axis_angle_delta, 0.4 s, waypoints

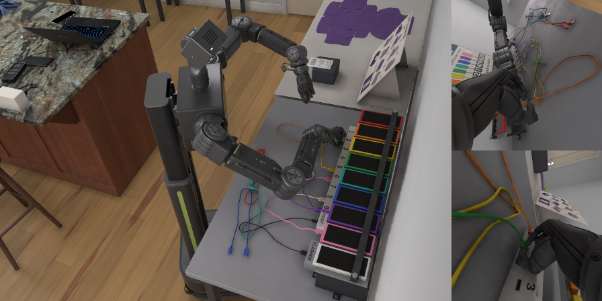R 588 16 23, 60 -14 -79, 38 92 12, 5, tips 19 27 90, 15 51 92, 5 38 53, -8 37 47, -18 35 43. L 472 181 142, 34 -6 -94, 18 98 0, 15, tips 14 -20 91, 14 -59 92, 6 -37 62, -8 -34 56, -17 -33 50. Base. Camera 199 -1282 1370, -5 70 -71, 99 -4 -11

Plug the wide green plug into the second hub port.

right position: 0.4 -0.4 -0.1; rotation: -0.93 0.36 -0.07 4.6; gripper: 0.0; thumb: 0.0 2.4 -1.6; index: 0.6 -2.4 -1.9; middle: 0.0 0.0 0.0; ring: 0.0 0.0 0.0; little: 0.0 0.0 0.0
left position: 0.1 0.0 -0.1; rotation: -0.09 0.99 0.08 0.1; gripper: 1.5; thumb: 0.0 0.0 0.0; index: 0.0 0.0 0.0; middle: 0.0 0.0 0.0; ring: 0.0 0.0 -0.1; little: 0.0 0.0 -0.1
base: 0.0 0.0 0.0
